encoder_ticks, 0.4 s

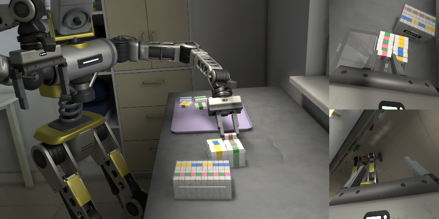R joints -6 113 33 114 -58 102 -144, 316 -342 309, 0 0 -100, 0 -100 0, 110. L joints 80 41 -92 83 -85 37 -17, 596 108 80, 42 -56 -71, -80 -60 0, 37. Torso joints 367. Base. Camera 1012 -797 518, -56 76 -33, 82 57 -8
1979,3336,2424,3347,1393,3213,408,110,2958,2511,1002,2988,1085,2472,1856,37,367,0,0,2048

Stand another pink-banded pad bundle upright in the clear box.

1978,3336,2424,3347,1393,3213,408,110,2958,2512,1002,2988,1085,2472,1856,65,367,0,0,2048
